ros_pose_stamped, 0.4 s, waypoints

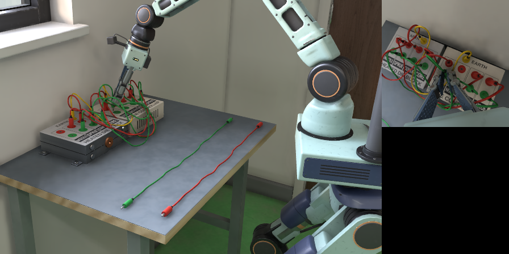R 665 -119 104, 36 13 -93, 36 -93 1, 10. Base. Camera 200 1249 640, 15 -90 -40, -98 -18 3
pose: {position: {x: 0.6653, y: -0.1186, z: 0.1039}, orientation: {x: -0.965, y: -0.178, z: -0.190, w: 0.030}}
gripper: {position: 0.0103}
base: {forward: 0.0000, left: 0.0000, turn_left: 0.000}

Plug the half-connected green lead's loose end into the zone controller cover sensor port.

pose: {position: {x: 0.6599, y: -0.1161, z: 0.1063}, orientation: {x: -0.965, y: -0.176, z: -0.193, w: 0.029}}
gripper: {position: 0.0000}
base: {forward: -0.0004, left: -0.0002, turn_left: 0.000}
